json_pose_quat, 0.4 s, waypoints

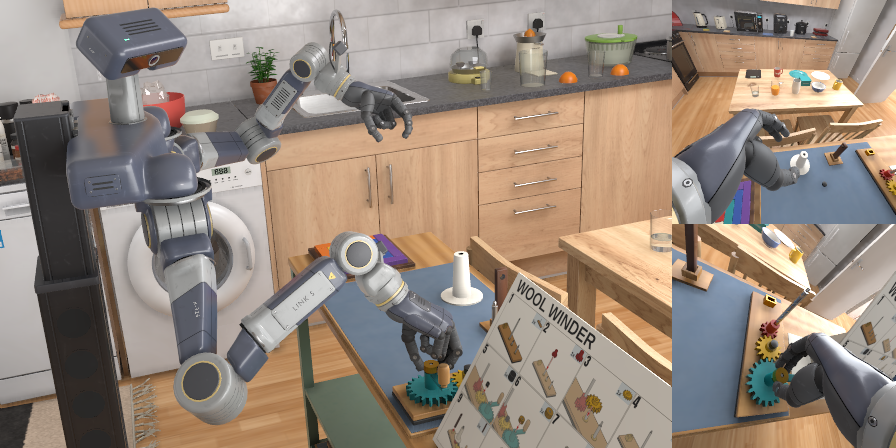R 469 -430 88, 1 0 -100, 91 -42 0, 18, tips 14 30 124, 24 62 125, 6 63 125, -10 41 57, -21 40 52. L 591 37 358, 9 -64 -76, -99 -14 0, 50, tips 15 -15 124, 24 -79 125, 6 -80 125, -10 -40 66, -22 -39 59. Base. Camera 25 -1522 782, 25 90 -35, 95 -29 -7
{"right": {"position": [0.469, -0.430, 0.088], "rotation": [0.001, 0.844, 0.537, 0.003], "gripper": 0.018, "thumb": [0.014, 0.030, 0.124], "index": [0.024, 0.062, 0.125], "middle": [0.006, 0.063, 0.125], "ring": [-0.010, 0.041, 0.057], "little": [-0.021, 0.040, 0.052]}, "left": {"position": [0.591, 0.037, 0.358], "rotation": [0.228, 0.707, -0.616, 0.262], "gripper": 0.050, "thumb": [0.015, -0.015, 0.124], "index": [0.024, -0.079, 0.125], "middle": [0.006, -0.080, 0.125], "ring": [-0.010, -0.040, 0.066], "little": [-0.022, -0.039, 0.059]}, "base": [0.000, 0.000, 0.000]}

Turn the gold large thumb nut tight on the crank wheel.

{"right": {"position": [0.470, -0.429, 0.088], "rotation": [-0.003, 0.815, 0.579, 0.000], "gripper": 0.003, "thumb": [0.015, 0.034, 0.123], "index": [0.024, 0.060, 0.124], "middle": [0.006, 0.061, 0.124], "ring": [-0.010, 0.042, 0.057]}, "left": {"position": [0.590, 0.038, 0.358], "rotation": [0.228, 0.707, -0.616, 0.263], "little": [-0.021, -0.039, 0.059]}, "base": [0.000, 0.000, 0.001]}
